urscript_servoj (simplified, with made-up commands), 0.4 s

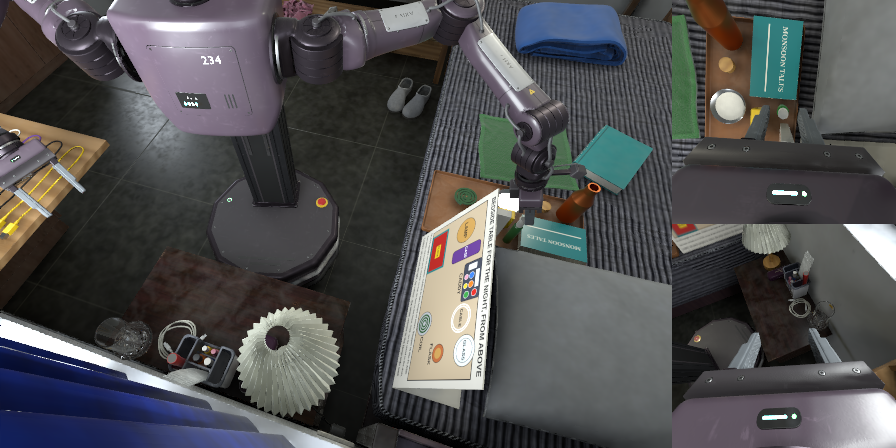R joints 71 131 -80 138 -42 35 -124, 307 -324 356, 40 58 -71, 82 -57 0, 70. L joints 83 116 -102 85 -56 -11 -47, 211 755 214, 10 36 -93, 97 -26 0, 41. Torso joints 507. Base. Camera 717 295 973, -51 -3 -86, -4 100 -1
right: servoj([1.2450, 2.2891, -1.3929, 2.4108, -0.7300, 0.6139, -2.1580])
right: rq_move(94)
left: servoj([1.4477, 2.0262, -1.7849, 1.4848, -0.9732, -0.1837, -0.8129])
left: rq_move(161)
set_torso([0.507])
set_base([0.000, 0.000, 0.0000])

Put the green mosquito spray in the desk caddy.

left: servoj([1.4382, 1.9820, -1.8941, 1.4521, -0.8607, -0.1674, -0.7892])
set_base([0.000, 0.000, -0.0001])
